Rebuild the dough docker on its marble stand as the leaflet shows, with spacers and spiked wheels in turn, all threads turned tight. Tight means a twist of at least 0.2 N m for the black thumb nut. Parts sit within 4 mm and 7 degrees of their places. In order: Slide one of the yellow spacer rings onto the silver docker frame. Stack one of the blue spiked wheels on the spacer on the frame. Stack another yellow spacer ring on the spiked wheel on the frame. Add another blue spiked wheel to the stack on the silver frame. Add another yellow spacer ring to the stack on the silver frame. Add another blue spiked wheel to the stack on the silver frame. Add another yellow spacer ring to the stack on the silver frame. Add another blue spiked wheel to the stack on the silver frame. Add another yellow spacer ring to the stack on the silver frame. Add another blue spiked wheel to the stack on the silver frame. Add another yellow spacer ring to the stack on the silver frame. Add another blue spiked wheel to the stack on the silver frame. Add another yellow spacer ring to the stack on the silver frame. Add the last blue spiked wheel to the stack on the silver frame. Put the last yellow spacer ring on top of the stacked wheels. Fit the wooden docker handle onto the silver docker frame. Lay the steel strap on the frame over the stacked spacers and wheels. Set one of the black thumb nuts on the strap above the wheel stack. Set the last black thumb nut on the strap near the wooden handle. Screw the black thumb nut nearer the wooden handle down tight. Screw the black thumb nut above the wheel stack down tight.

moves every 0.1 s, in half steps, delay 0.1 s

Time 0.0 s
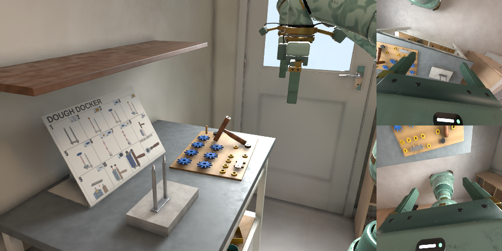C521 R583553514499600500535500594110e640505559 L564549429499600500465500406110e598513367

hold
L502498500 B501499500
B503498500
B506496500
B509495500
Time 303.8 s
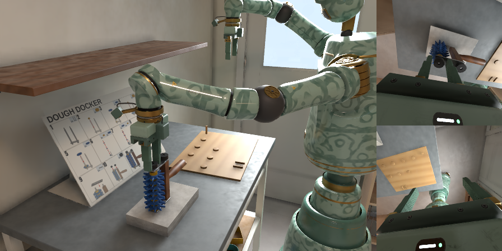C521 R547549588499600500536500593110e611503621 L475595425500600500540500592035e547553427

L502500500500414500500e501492496
L500500500500392500500
L500498498500388500500
L502498500500388502500
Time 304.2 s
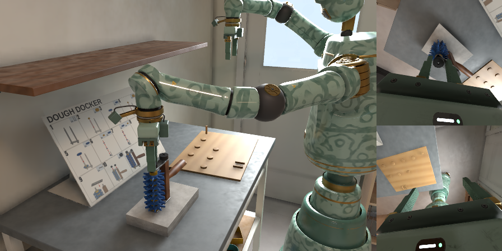C521 R547549588499600500536500593110e611503621 L475595425500600500480500598033e547552427

L502500500498388501500
L502500499500388500500
L502498499500386500500
L500498500500386500500
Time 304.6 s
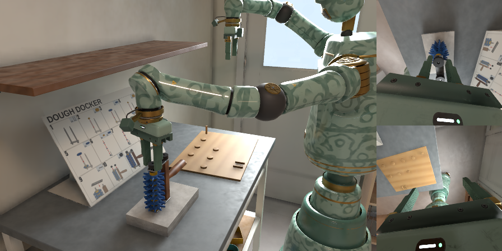C521 R547549588499600500536500593110e611503621 L475595425500600500415500553033e547551426

L500498500500388500500
L502498500500388502500e502490492
L502500500500386502500
L502500500500386500500
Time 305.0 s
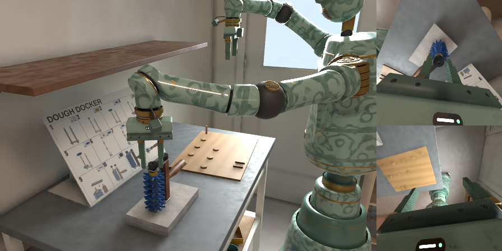C521 R547549588499600500536500593110e611503621 L475595425500600500406499465033e548550425

L502498500500388500500
L502498500500388500500
L502498500500388500500
L500498500500386500500
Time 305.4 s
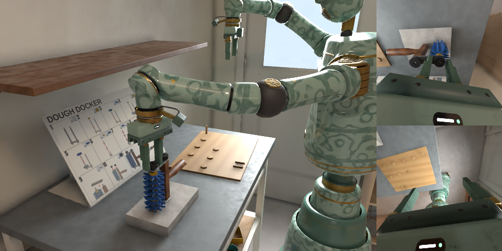C521 R547549588499600500536500593110e611503621 L475595425500600500461500408033e547549425

L500500500500386502500
L502500500500388502500
L502498499500388500500
L502498500500388500500e502488499
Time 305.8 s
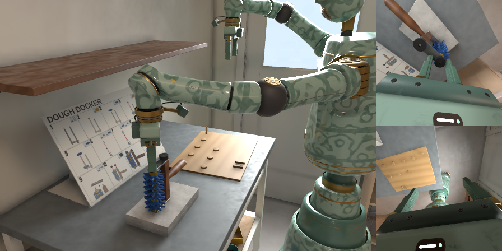C521 R547549588499600500536500593110e611503621 L475595425500600500540500408033e548548425

L502498500500388502500
L502500500500388502500
L502500499500388500500
L500498500500386500500
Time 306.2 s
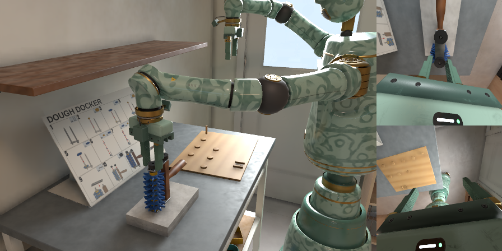C521 R547549588499600500536500593110e611503621 L476595425500600500594500466033e548547424

L500498500500394500500
L500498500500432502500
hold
hold
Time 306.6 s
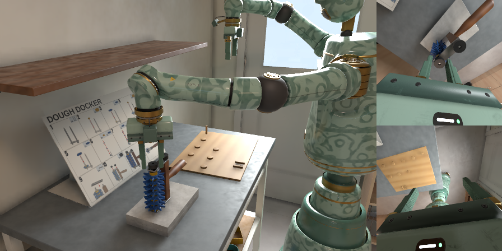C521 R547549588499600500536500593110e611503621 L475595425500600500599500516033e548546424

L502498500500502500476
hold
L502500500500500500500
hold
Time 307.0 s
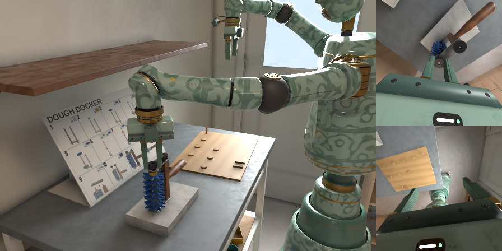C521 R547549588499600500536500593110e611503621 L475595425500600500599500516023e548546424

L502500500500508500500
L500500500500544500500
L500500500500584498500
L500500500500604498500
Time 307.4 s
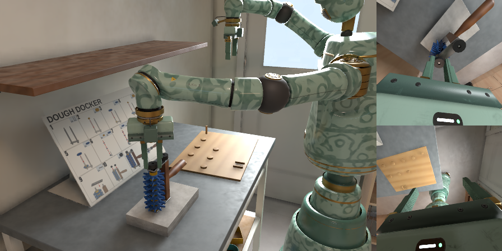C521 R547549588499600500536500593110e611503621 L475595425500600500599500486023e548547425

L502500500502610500500
L502500500502610500500
L500498500500610500500e500498500
L500498500500610498500
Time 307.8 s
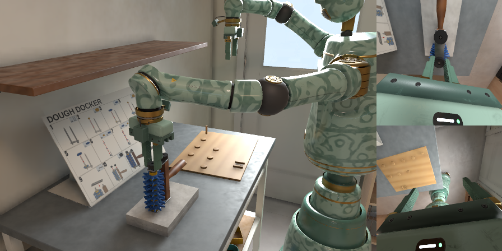C521 R547549588499600500536500593110e611503621 L476595425500600500567500426023e548548425

L500498500500608500500
L500498500500610500500
L502498500500610500500
L502498500500610500500
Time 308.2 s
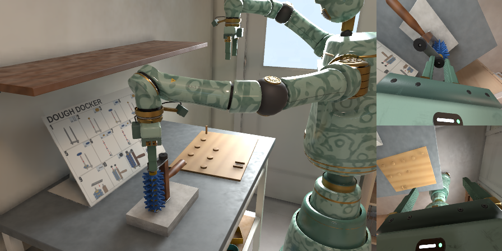C521 R547549588499600500536500593110e611503621 L475595425500600500495500400023e548549425

L500500500500608500500
L500500500500610500500
L500498500500610500500
L500498500500610500500
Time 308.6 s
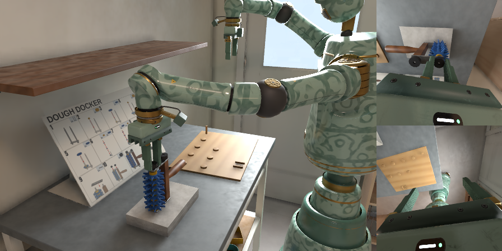C521 R547549588499600500536500593110e611503621 L475595425500600500419500441023e547550425

L500498500500610500500
L502500500500610500500
L502500500500608500500e500500498
L500500500500610500500
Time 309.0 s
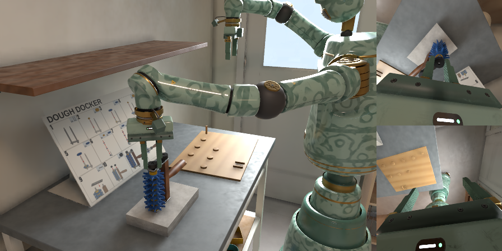C521 R547549588499600500536500593110e611503621 L475595425500600500400500506023e547551426

L500500500500608500500
L500498502500594500500
L500498500500576500500
L502498500500570500500
